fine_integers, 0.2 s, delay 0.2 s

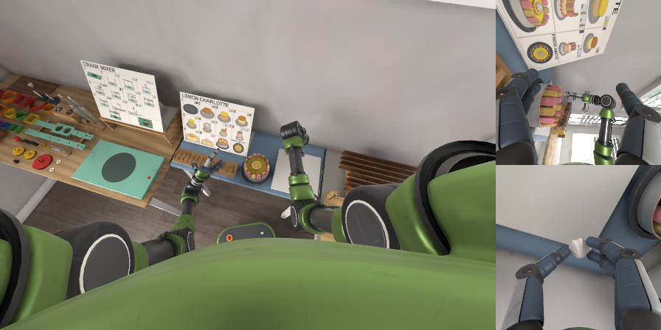R 522 -316 114, 10 3 -99, -5 100 2, 23, tips 0 -20 145, 12 20 147, -12 20 146. L 511 82 152, 66 -75 1, 0 1 100, 116, tips 0 67 146, 12 -66 147, -12 -65 147. Base. Camera 93 -9 933, 41 -6 -91, -14 -99 0
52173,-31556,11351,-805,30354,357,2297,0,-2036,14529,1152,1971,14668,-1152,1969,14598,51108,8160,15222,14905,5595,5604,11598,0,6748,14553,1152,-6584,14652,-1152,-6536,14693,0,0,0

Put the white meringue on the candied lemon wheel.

49558,-20865,13002,-4009,30153,595,832,0,-1671,14416,1151,1694,14585,-1151,1760,14528,51110,8168,15216,14908,5599,5599,11616,0,6745,14558,1152,-6598,14702,-1151,-6564,14687,-2,-9,0
